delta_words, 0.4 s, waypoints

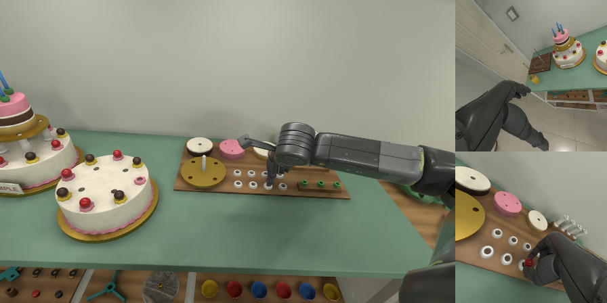R 158 435 470, 0 100 0, 18 0 98, 6, tips 15 32 124, 15 62 126, 6 43 70, -10 40 62, -21 39 56. L -532 120 25, 0 100 0, 57 0 -82, 96, tips 15 12 123, 21 -106 124, 4 -106 125, -13 -107 122, -28 -104 102. Base. Head -35 30. Camera 476, 5 59 80, 100 -8 0

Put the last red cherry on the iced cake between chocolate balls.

R left 90 up 40 near 20 ccw 10 close 6t501507498i501493498m500500496r500501497l500502497 L right 1 up 1 near 1 tipaway 0 B500500501
